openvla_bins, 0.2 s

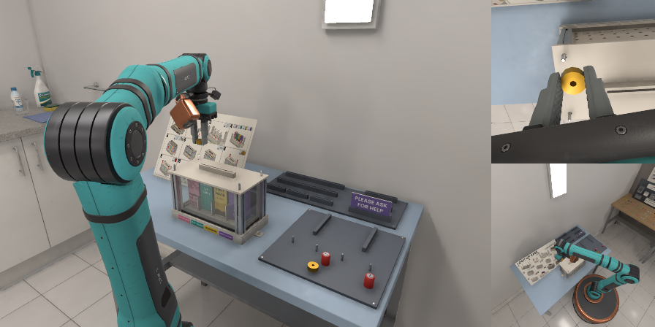R -147 -76 1068, 1 93 37, 91 14 -40, 24. Base. Camera 1377, -1 -93 -37

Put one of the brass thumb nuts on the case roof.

126 129 132 129 124 127 0 128 128 128
